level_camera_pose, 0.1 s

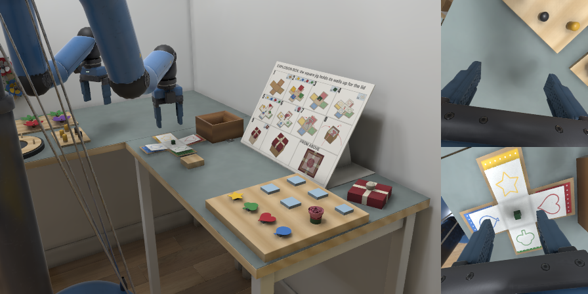R -188 452 1367, 0 100 1, 92 -1 39, 64. L -472 405 1521, 0 100 0, -86 0 51, 94. Base. Camera 533, -1 37 93, 100 3 0
R453613592500600501592499539064 L382601630500600500414500551094 B500500500

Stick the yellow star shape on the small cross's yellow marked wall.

R459612579500600500597500523056
